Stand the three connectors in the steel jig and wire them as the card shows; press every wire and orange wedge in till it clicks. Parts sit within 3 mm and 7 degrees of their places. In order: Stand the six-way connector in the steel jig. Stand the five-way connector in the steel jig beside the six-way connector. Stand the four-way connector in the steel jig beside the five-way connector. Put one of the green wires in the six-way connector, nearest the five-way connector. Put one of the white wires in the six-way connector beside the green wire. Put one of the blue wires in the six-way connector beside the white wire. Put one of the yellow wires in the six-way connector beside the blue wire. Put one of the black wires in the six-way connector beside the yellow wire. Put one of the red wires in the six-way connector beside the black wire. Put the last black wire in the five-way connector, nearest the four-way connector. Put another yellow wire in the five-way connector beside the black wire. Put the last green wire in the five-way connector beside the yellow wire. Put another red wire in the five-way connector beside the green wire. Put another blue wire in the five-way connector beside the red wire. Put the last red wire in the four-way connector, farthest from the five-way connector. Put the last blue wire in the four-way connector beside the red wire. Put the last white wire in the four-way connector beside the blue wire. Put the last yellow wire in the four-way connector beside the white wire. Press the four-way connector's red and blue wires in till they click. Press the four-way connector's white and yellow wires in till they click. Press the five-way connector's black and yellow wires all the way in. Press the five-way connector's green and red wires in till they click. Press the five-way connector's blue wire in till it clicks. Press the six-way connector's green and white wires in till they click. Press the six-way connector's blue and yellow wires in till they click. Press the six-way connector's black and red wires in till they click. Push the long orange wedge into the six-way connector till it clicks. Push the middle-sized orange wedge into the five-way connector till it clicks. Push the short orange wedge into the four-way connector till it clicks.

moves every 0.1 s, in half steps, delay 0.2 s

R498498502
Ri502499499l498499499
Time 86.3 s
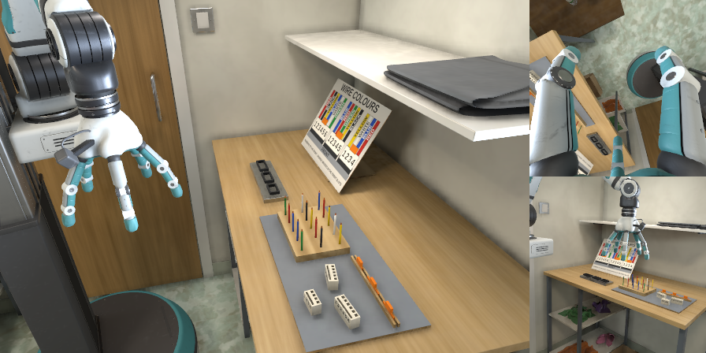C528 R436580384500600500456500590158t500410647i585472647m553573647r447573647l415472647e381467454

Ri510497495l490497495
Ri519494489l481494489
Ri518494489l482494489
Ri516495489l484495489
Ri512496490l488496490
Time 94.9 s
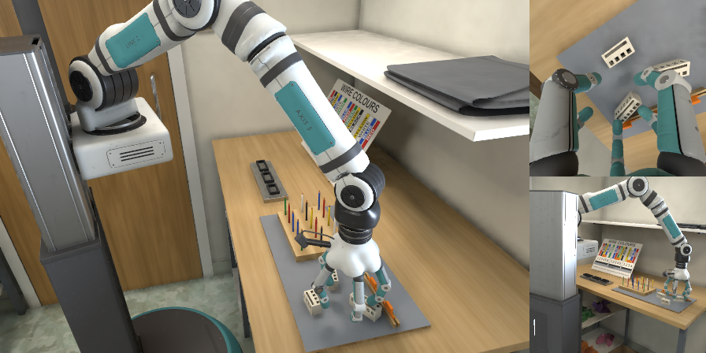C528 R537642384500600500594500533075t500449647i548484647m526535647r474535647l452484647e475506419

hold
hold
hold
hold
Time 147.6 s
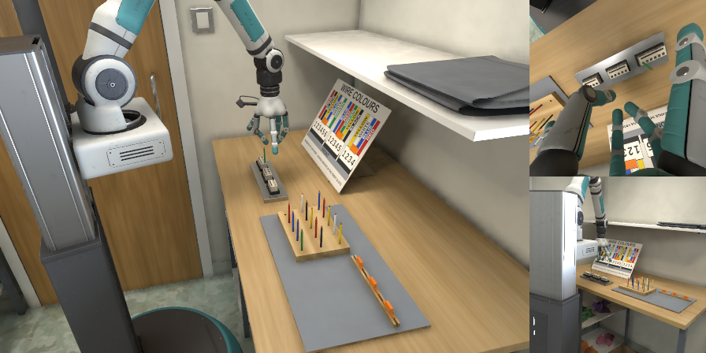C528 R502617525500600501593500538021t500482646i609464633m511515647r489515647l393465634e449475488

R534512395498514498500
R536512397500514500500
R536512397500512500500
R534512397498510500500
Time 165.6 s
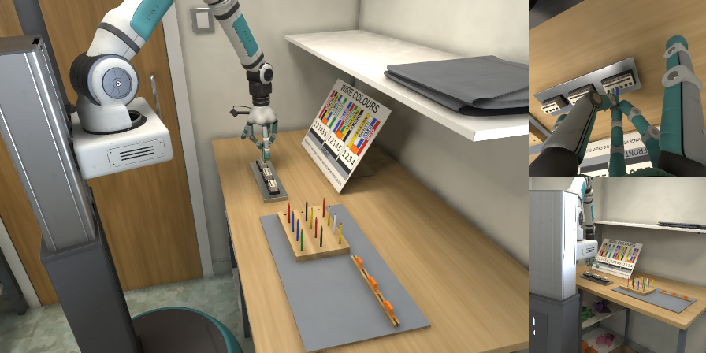C528 R494631551500600500589500546004t500490646i599468641m506507647r493508647l410471645e452487506

R516432445500504500500l484495491
R525458416500506500500t500495501i511496491l484495490
R532484401500508500500l488496491
R532500397500510500500i507498494l492497493
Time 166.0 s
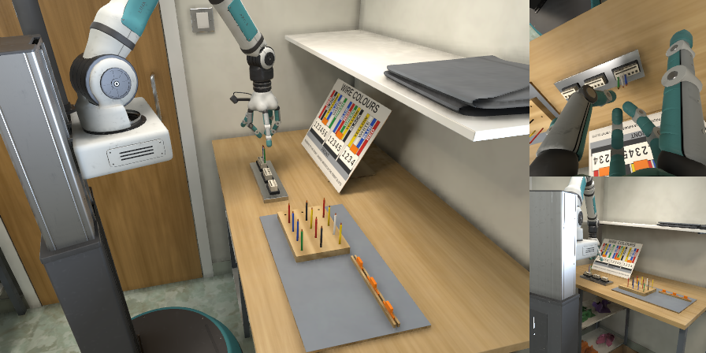C528 R496617543500600500590500544019t500482646i604466637m510514646r490513646l398467638e447479498

R532508395500510500500i505499496
R532508395498510500500l497499497
R534508395498512498500
R534510395500512498500l499500499
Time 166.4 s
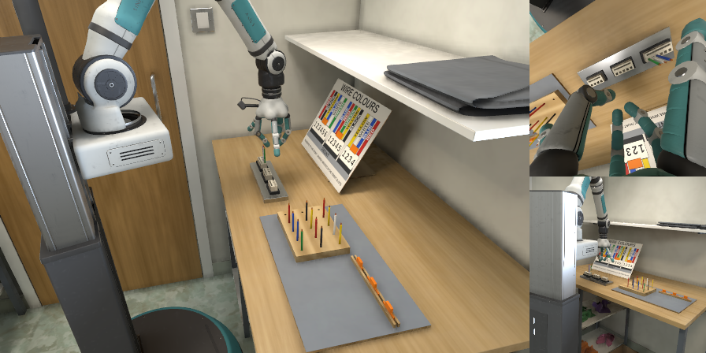C528 R503618521500600501593500538022t500481647i612464630m511515647r489515646l389464630e449475487

R532510395500512500500i502499498
R532508395498512500500
R532508395498512500500
R532510395498510500500
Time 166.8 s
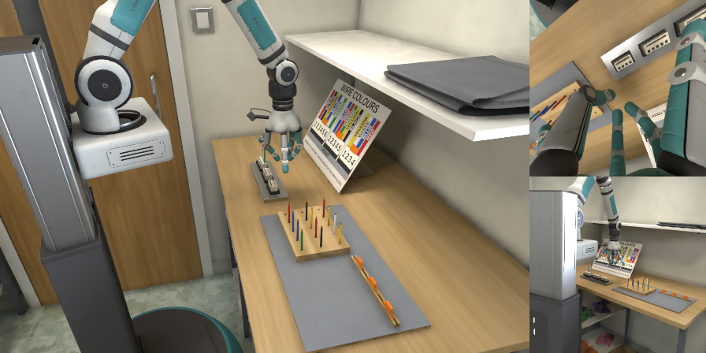C528 R511620499500600501596500529022t500481647i612464630m511515647r489515646l388463629e454475478

R532510395498508498500
R532508395500508498500
R532508395
R532508399498504500500
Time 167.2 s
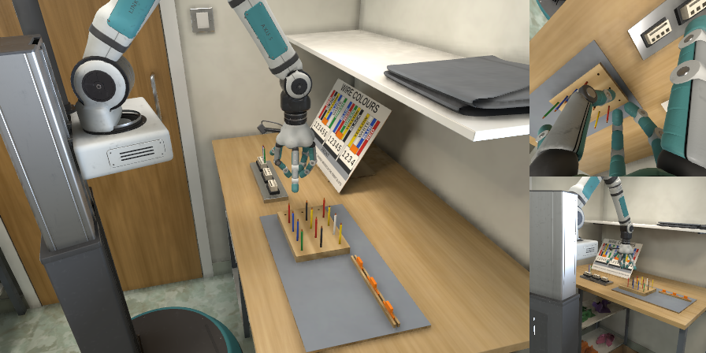C528 R518622476500600501597500523022t500481647i613463629m511515647r489515646l388463629e459476468

R527510412
R523516430
R513532459
R503548484
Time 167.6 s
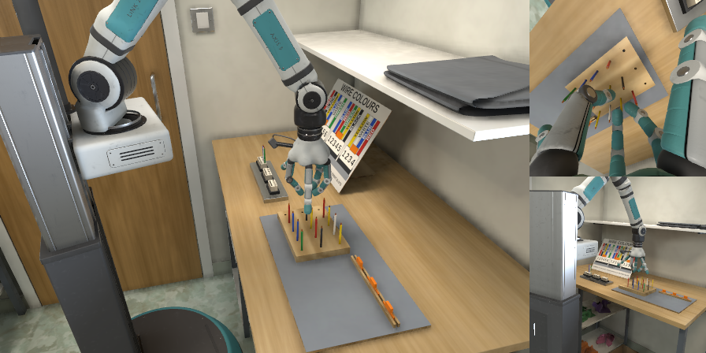C528 R525624456500600501598500520022t500481647i613463629m511515647r489515646l388463629e464479458

R500546496
R498534498
R498516500
R498504500
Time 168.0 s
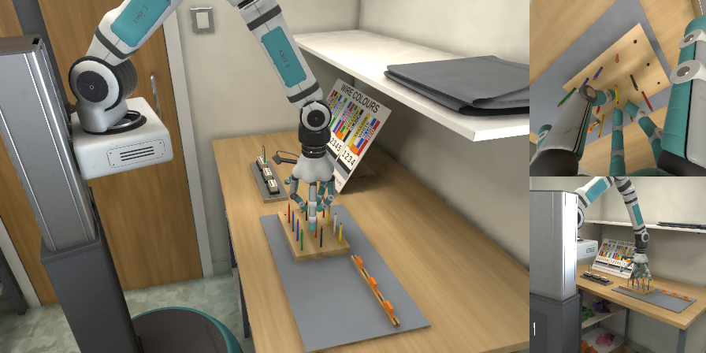C528 R526634452500600500598500520022t500481647i613463629m511515647r489515646l388463629e470485455

hold
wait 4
R496498502
hold
hold
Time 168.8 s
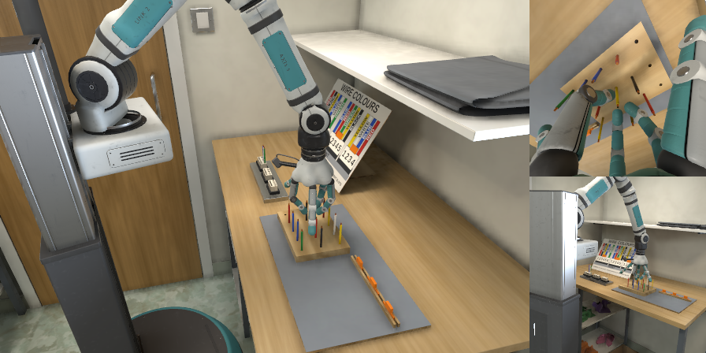C528 R526635452500600500598500520022t500481647i613463629m511515647r489515646l388463629e471486455

hold
R500502498t500504500m498497500r502498501
R500504498t500506500m497496500r503497501
Rm497496500
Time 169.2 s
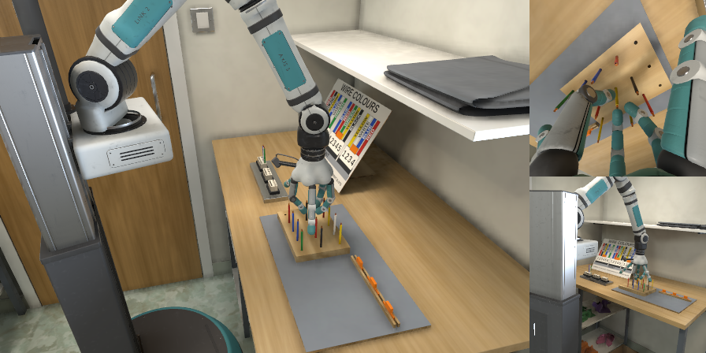C528 R526635453500600500598500520022t500481647i613463629m511515647r489515646l388463629e471486455

Rt500506500m497496500r504495500
Rt500506500m497496500r504495500
Rt500506500m497496500r504495500
Rt500506499m496495499r504494499
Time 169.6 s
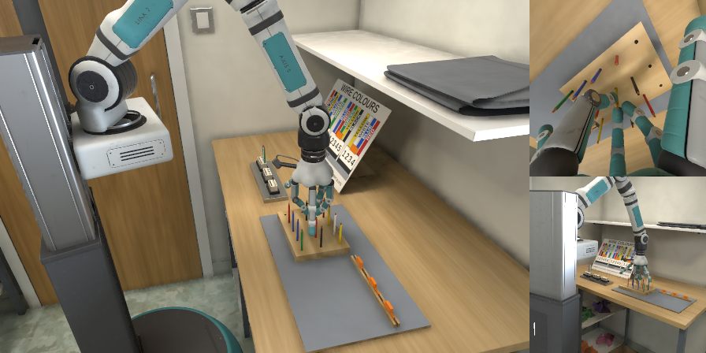C528 R526636453500600500598500520010t500488647i613463629m508511647r492511647l388463629e472487455

R498496500t500505500m495495501r505493501
R498484500t500501499m495494501r503496500
R498468500t500504497i499500501m498497497r504495495
R496438502t500508495i497501503m496495494r506493492l504501504
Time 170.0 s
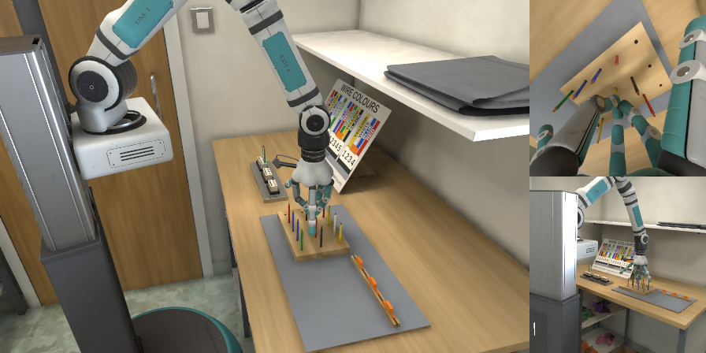C528 R526635453500600500598500520002t500492648i613463629m506508649r494508651l388463629e471487455

R495414508t500510494i493502506r505494493l506502505
R488402523500496500500t500509495i492503507
R479406542500494500500i493502506m496495495r505492494l506502505
R471426564500492500500t500508495i494502505m495494495r506491494l506502505
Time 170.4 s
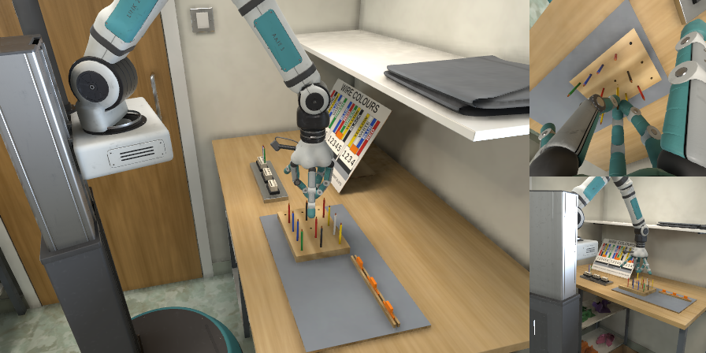C528 R525621454500600500598500520001t500493647i609464633m506507647r495508648l392465633e464480456

R464452583500492500500t500509495i494502505r506490494l506502505
R459480594500490502500l506502504
R456498598502490502500l506502504
R456510598502488500500t500508495
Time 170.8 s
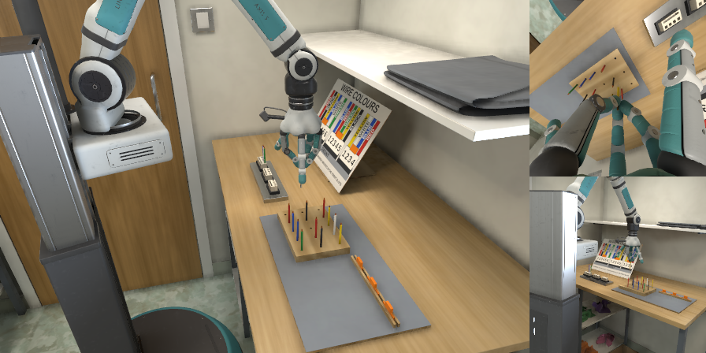C528 R519607469501600500597499526001t500493646i602467639m506507646r494508648l398467638e450470462

R458512598502488500500l505502503
R456516598502488500500
R456516598502488500500
R455514596502490502500l503501502
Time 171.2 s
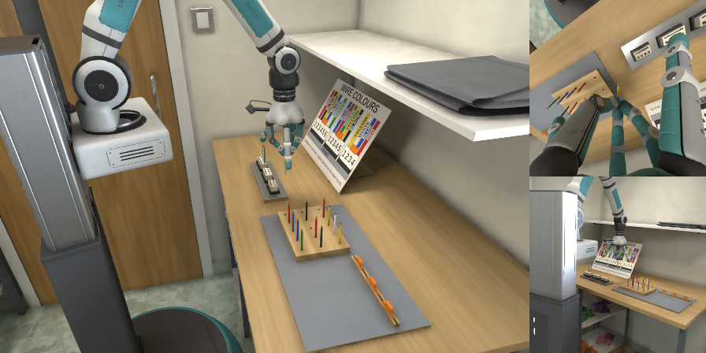C528 R510610491501600500594500534001t500493646i600467640m506507646r494508648l404469642e447469470

R455514596502490502500
R456516598502490500500
R456516598502490500500
R458514598502492500500
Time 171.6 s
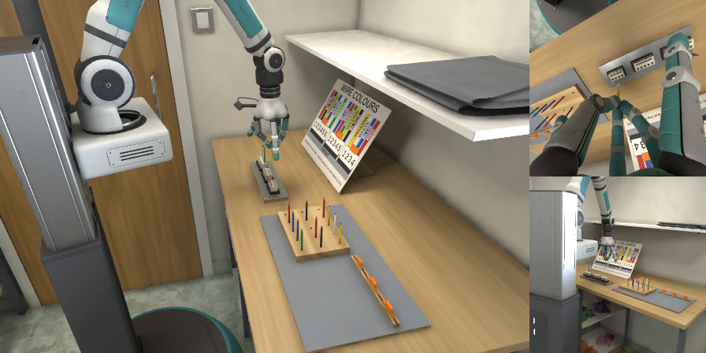C528 R500613512500600500591500542001t500493646i600467640m506507646r494508648l407470644e445470479

R458514598r506490493l499500499
R459516595502498500500
R467518593
R489526587l502500500
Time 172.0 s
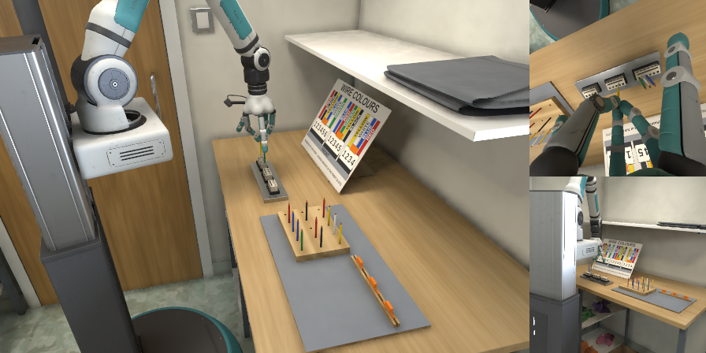C528 R491617534501600500589499546001t500493646i600467640m506507646r494508648l407470644e444473490

R512534575
R520530551l503501501
R518518529
R509506511t500507496m496495496r505491494l502501501
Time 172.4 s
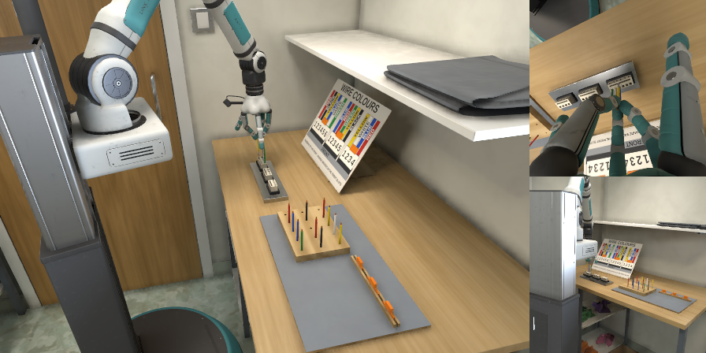C528 R490623552501600500589500546001t500493646i600467640m506507646r494508648l409470644e446481502

Rt500505497m497496497r504492495l501500501
hold
Rl499500500
Rt500506497m497496498
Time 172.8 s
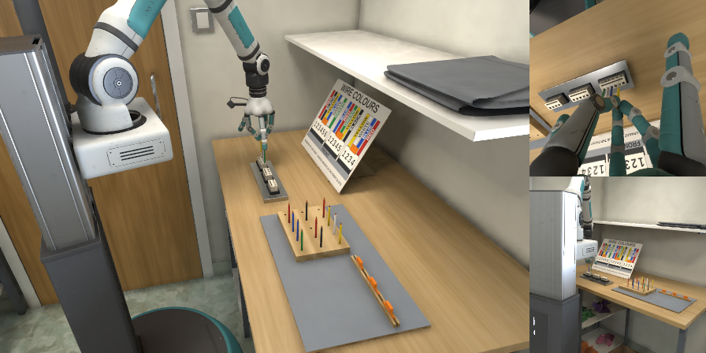C528 R491625554501600500589499546001t500493646i600467640m506507646r494507648l410471645e448484505

hold
hold
hold
R500498496
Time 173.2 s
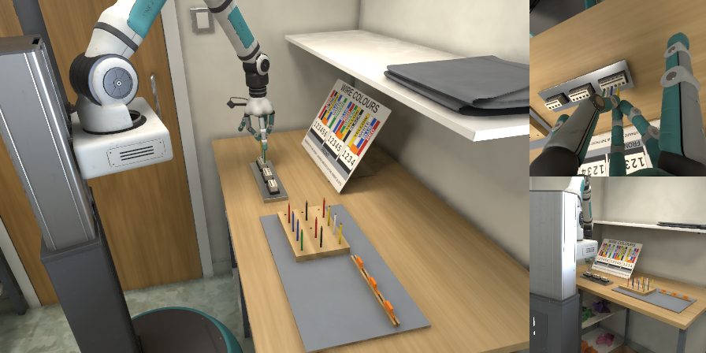C528 R491625554501600500589499546001t500493647i600467640m506507647r494507648l410471645e448484505

hold
R500498496
R500498496
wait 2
R502498494
R503500492
R505502492500500502500
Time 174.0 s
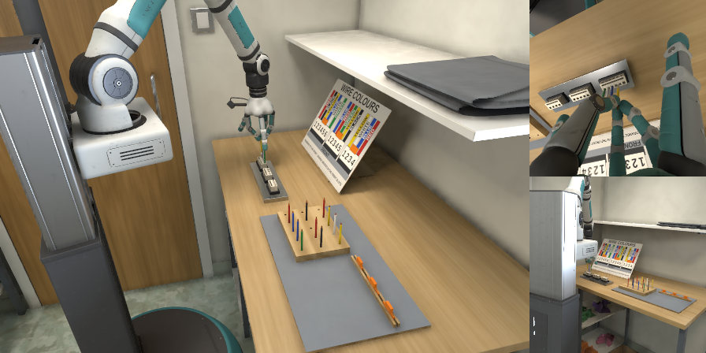C528 R492625554501600500589499546001t500493647i600467640m506507647r494507648l410471645e448484505

R505504492
R504504494
R500504496
R500506498
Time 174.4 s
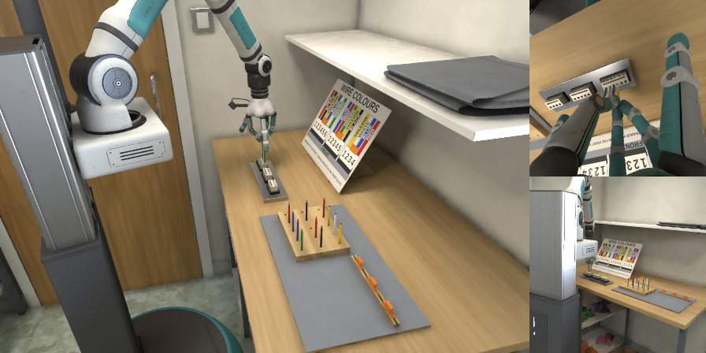C528 R493626553500600500589500546001t500493647i600467640m506507647r494507648l410471645e449484504

R500508498
R500506498
R498506498
R498506498
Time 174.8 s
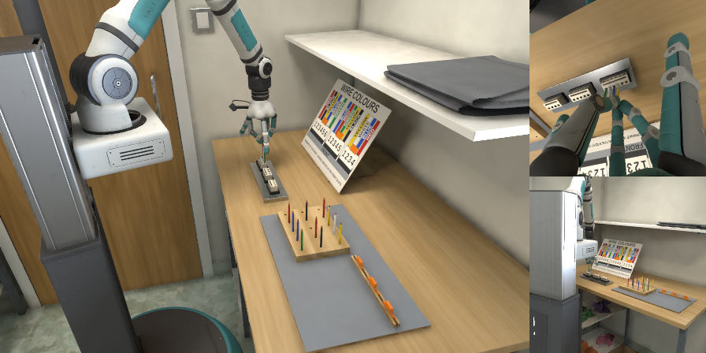C528 R493628553500600500589500546001t500493647i600467640m506507647r494507648l410471645e450485505

R498508498
R500510498
R500512498
R498510498
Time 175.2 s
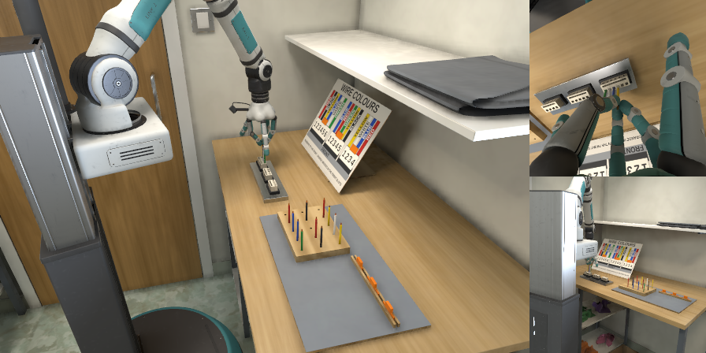C528 R493630553500600500589500546001t500493647i600467640m506507647r494507648l410471645e451486506

R498508498
hold
R500500498
hold
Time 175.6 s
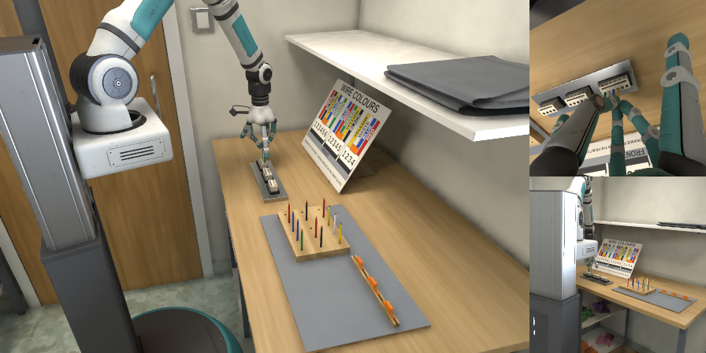C528 R493632553500600500589500546001t500493647i600467640m506507647r494507648l410471645e452488507

hold
R500500498t500503499m498498499r502496498
Rt500499500m500499500r500499500
Rm500501500r500501500
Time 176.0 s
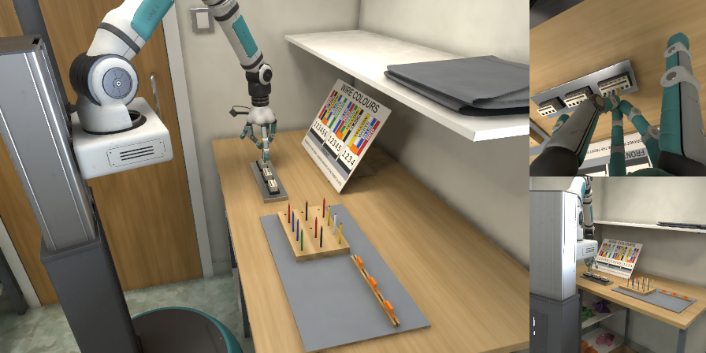C528 R493632553500600500589500546001t500492647i600467640m506507647r494507648l410471645e452488507

R498498498m501501500r500501500
R498484498t500499500r499501500
R500464496m501502500
R503436486t500495499i501500499m503504499r497504499l499499499
R507420467t500492500i507498495m504507500r496506499l488496493
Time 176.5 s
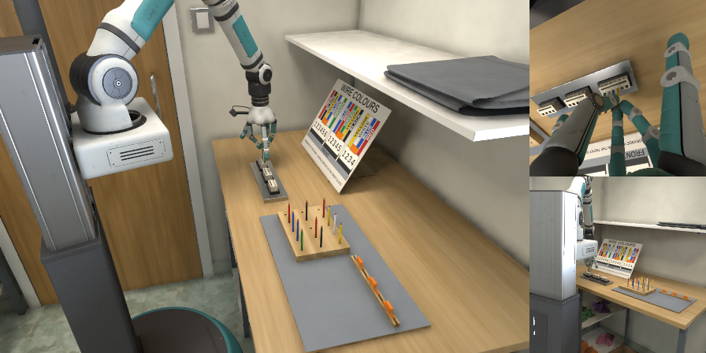C528 R493632553500600500589500546004t500491647i600467640m507508647r493509648l410471645e451488507

R519434436498504500500t500491500i510497492m504507500r496507499l487496492
R529464409498508500500t500494500l487496492
R534490395500510500500i507498494r499502500l488496491
R535504391500512500500i505498496l490496492
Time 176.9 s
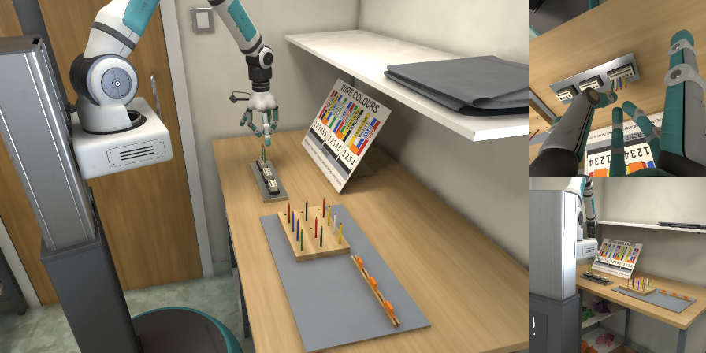C528 R495618546500600500589500545017t500484647i605466636m510513647r490513647l402468640e447479498

R536510391500512500500l492497493
R534510391498512500500
R534510391498514500500i501500499
R534510391498514498500
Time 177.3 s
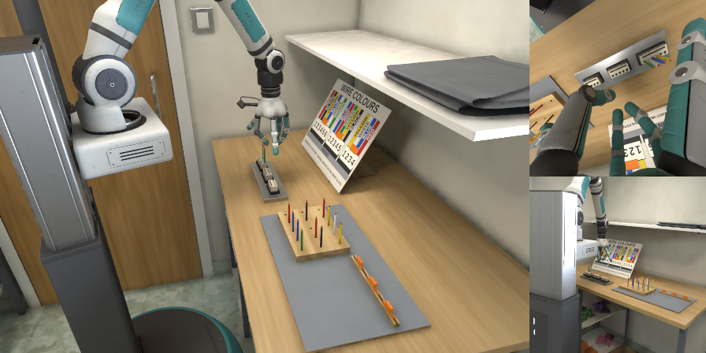C528 R503618524500600501593500537022t500481647i612464630m511515647r489515647l390464631e450475487

R536510391500512498500i502499498
R536508391500512500500
R534510391498512500500
R534510393498510498500i501500499
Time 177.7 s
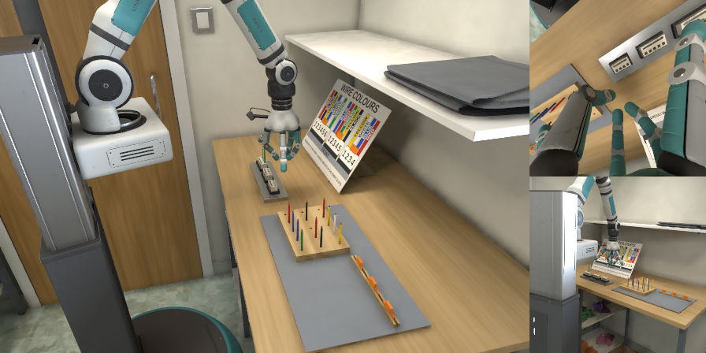C528 R510620501500600501596500528022t500481647i611464631m511516647r489515647l387463629e455475478

R534510393498506498500
R534510393498504500500
R531512407i502500498
R522518426
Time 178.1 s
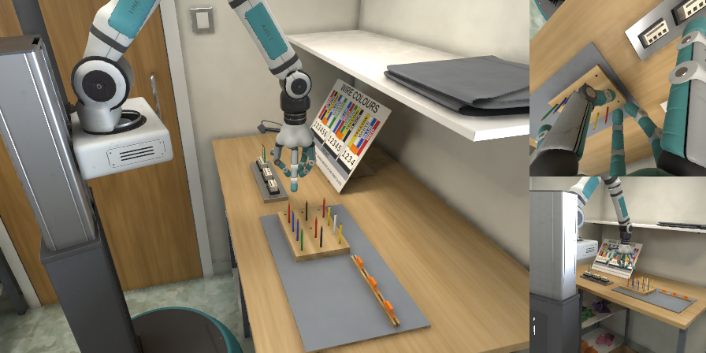C528 R518623478500600500598500522022t500481647i612463630m511516647r489515647l387463629e460477467

R513534457
R505548482
R502546496i503499497
R498532500
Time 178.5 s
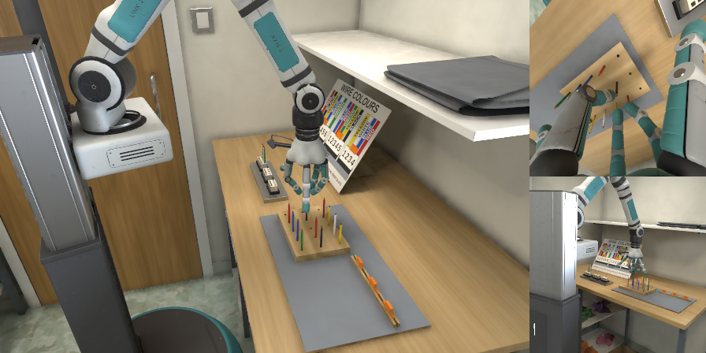C528 R523627462499600500598501521022t500481647i611464631m511516647r489515647l387463629e465481460

R496516500
Ri502499498
R498498500
hold
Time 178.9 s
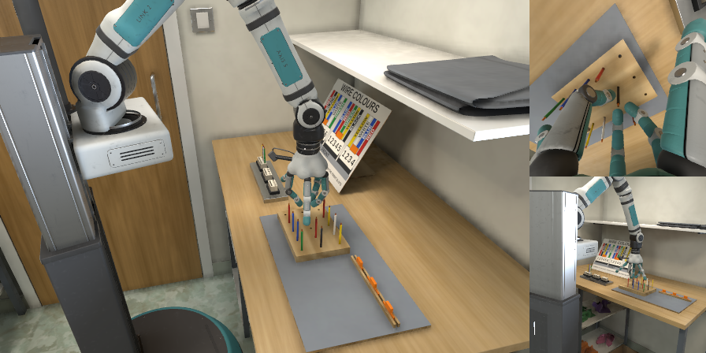C528 R523635461500600500598501521022t500481647i612464630m511516647r489515647l387463629e470485460

Ri500500499
hold
hold
Ri503499497
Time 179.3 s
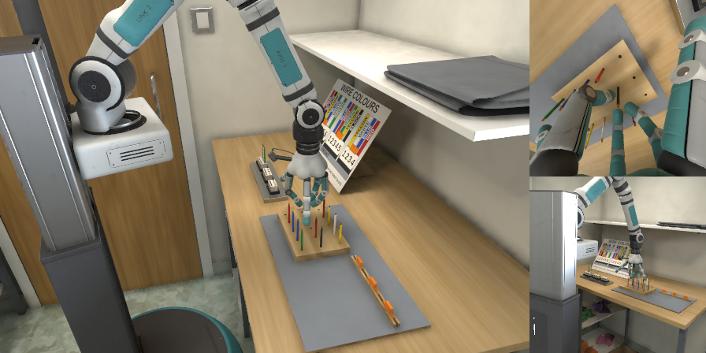C528 R523635461500600500598500521022t500481647i613463629m511516647r489515647l387463629e470485460

Ri504499496
R498500500i504499496
Ri504499496
hold
R498498500
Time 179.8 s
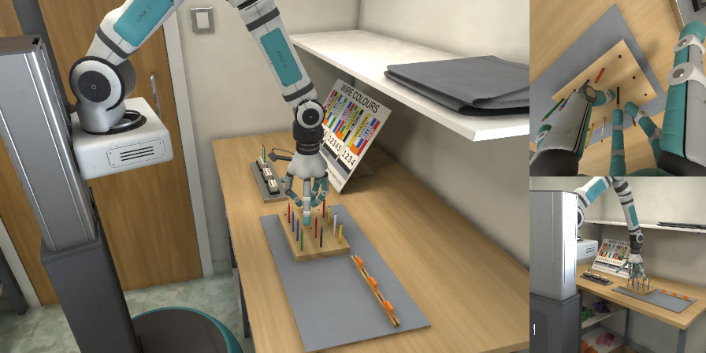C528 R523635461500600500598500521022t500481647i610464632m511516647r489515647l387463629e470485460

hold
Rt500502500i502499498m499498500r501498500
R500500498t500505500m497496500r503495500
R500502498502502500500
Rt500505500m496495500r504495500
Rt500505500m496495500r504495500
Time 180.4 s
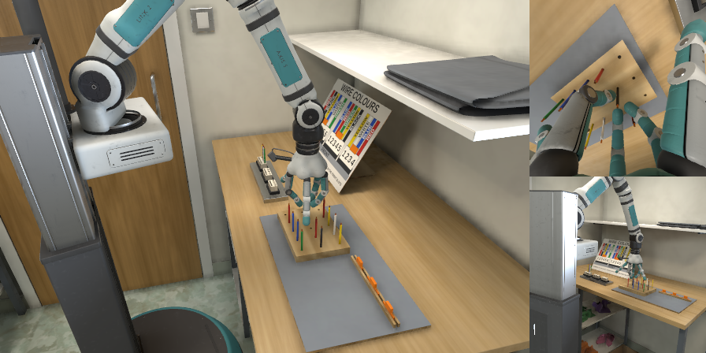C528 R523635462500600500598500521019t500483647i611464631m511514647r490514647l387463629e470486460

Rt500505500m496495499r504495499
Rt500505500m496495499r504494500
R498500500t500505500m495494501r505494501
R498498500t500502500m496495502
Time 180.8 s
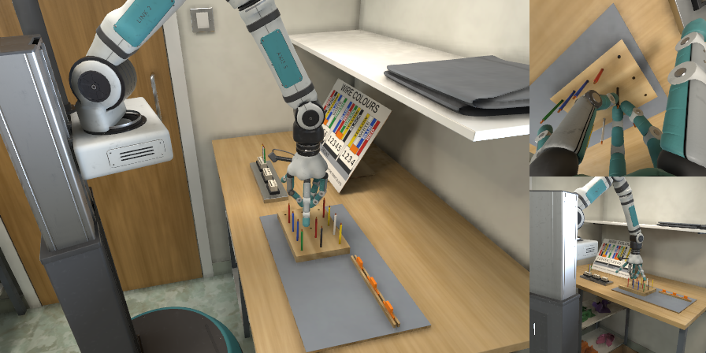C528 R523636461500600500598500520006t500489647i612464630m507509648r493508648l387463629e471486460

R498486500t500504498i501500499m498497497r503497496l501500501
R498470500t500507495i498500501m496494492r505494492l505502504
R494448506t500510493i495502504m495493491r505493491l506502505
R487436519500498500500i493502506r505494494l506502505
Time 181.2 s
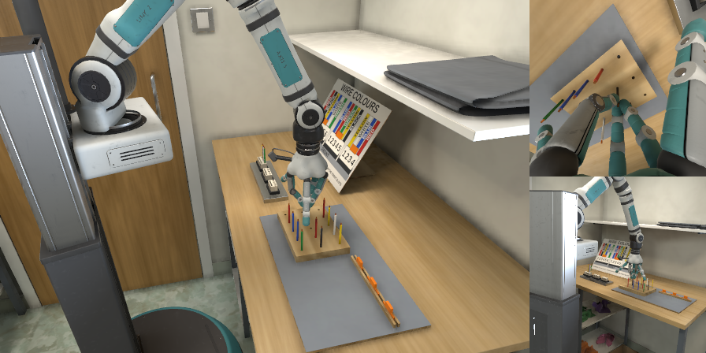C528 R523635462500600500598500520001t500490648i611464631m505507650r495505650l387463629e470485460

R478450546500496500500t500507495i495502504l506502505
R468474573500494500500t500507496i497501502l506502505
R461490589500492500500i497501502l506502504
R455494594500490500500i496501502l506502504
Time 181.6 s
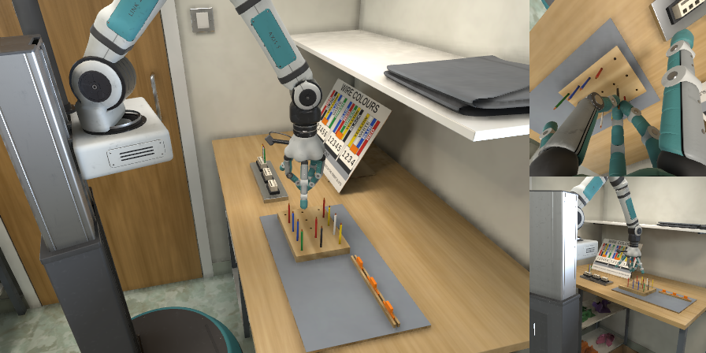C528 R521624466500600500598500521000t500492646i603467638m505507647r496506647l394465635e462478462

R455492596500490500500i495501503l506502504
R453492596502488500500i495501503l507502504
R455492596502488500500i495502503l507502504
R455494596502488502500l507502504
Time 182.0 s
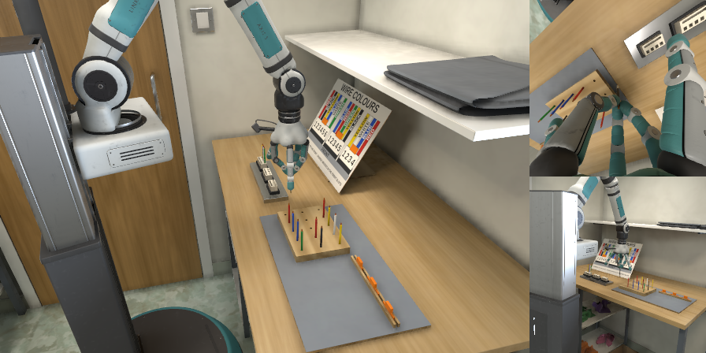C528 R512622487500600499596500528000t500492646i598468641m505507647r496506647l401468640e457475472

R456494598502486502500l506502503
R455492596502486500500i497501501
R455492596500488500500
R457492596500490500500
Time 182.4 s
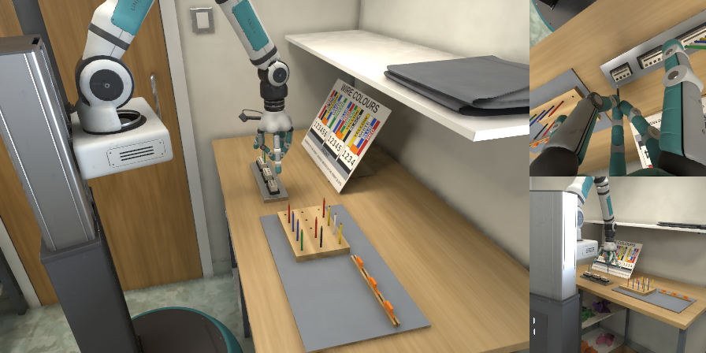C528 R503621508500600500593500537000t500492646i594470643m505507647r496506647l409470644e451474481

R457494596502490502500i497501501m496491494r504493495
R457494594502492502500
R459496594
R467498591502498500500
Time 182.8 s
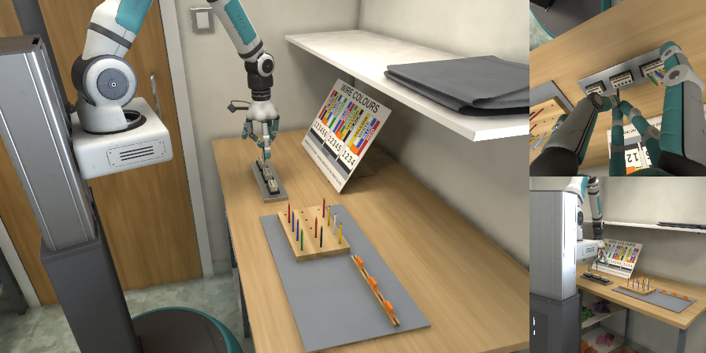C528 R493620529500600499590500544000t500492646i591471644m505507647r495506647l411471645e446475491

R490514581
R514526571
R522526548
R516516527
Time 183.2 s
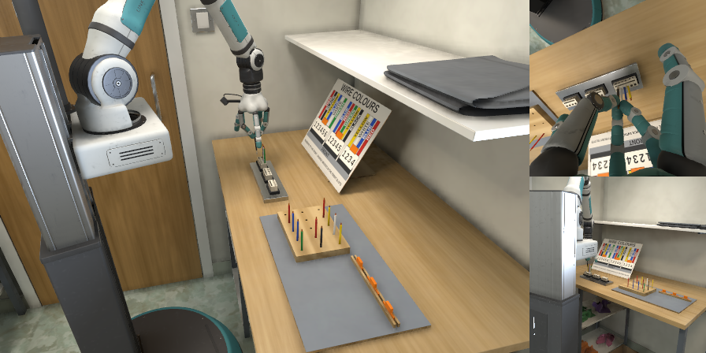C528 R487621549500600499589500546000t500492646i589471645m506507646r495505646l411471645e444479501

R507506509r504494496
R502500502
hold
hold
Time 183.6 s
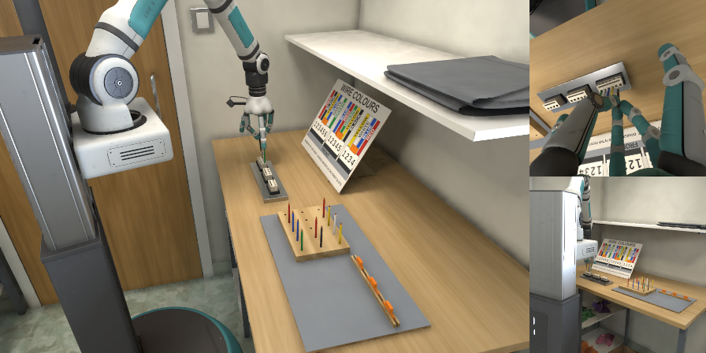C528 R491625557500600500589500546000t500492646i589471645m506507646r495505646l411471645e448485506

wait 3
R500496496
hold
R500498496
hold
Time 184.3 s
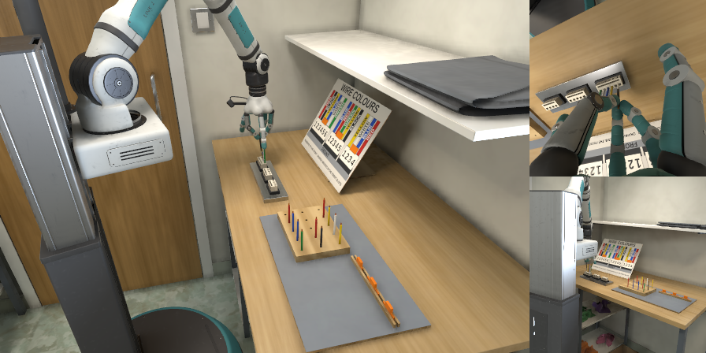C528 R491625557500600500589500546000t500492646i589471645m506507646r495505646l411471645e448485506

hold
R499502492
R501504490
R501506492
R500506496
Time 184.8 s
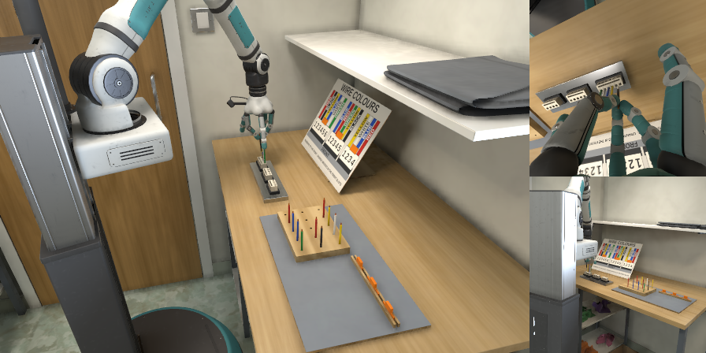C528 R491625556500600500589500546000t500492646i589471645m506507646r495505646l411471645e448485506

R500508496
R500508496
R500506498
R500504498
